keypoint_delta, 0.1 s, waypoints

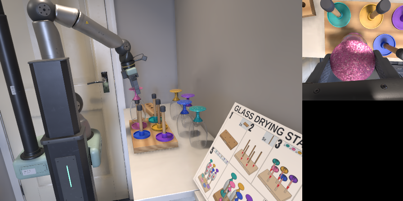R -96 257 1081, 19 98 6, 28 0 -96, 71. Base. Camera 489, -2 28 96, 100 8 0

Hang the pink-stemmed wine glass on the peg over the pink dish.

R500501500500500492497500507 B499500500
